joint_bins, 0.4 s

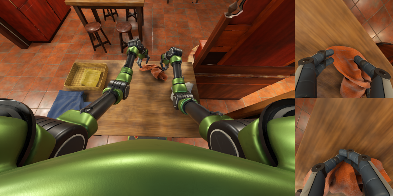R joints -3 32 72 23 -70 144, 713 -147 819, 1 1 -100, -79 -61 -1, 0, tips 0 -5 144, 12 -3 143, -12 6 146. L joints -12 44 56 25 -69 139, 740 33 846, -1 1 -100, 63 -77 -2, 50, tips 0 34 145, 12 -33 147, -12 -32 146. Torso joints 555. Base. Head 0 66. Camera 95 -1 1537, 41 0 -91, 0 -100 0

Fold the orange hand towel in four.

128 128 128 128 128 128 0 128 128 128 128 128 128 128 128 128 129 123 129 126 133 128 101 128 128 128 128 128 128 128 128 128 128 128 128 128 128 128
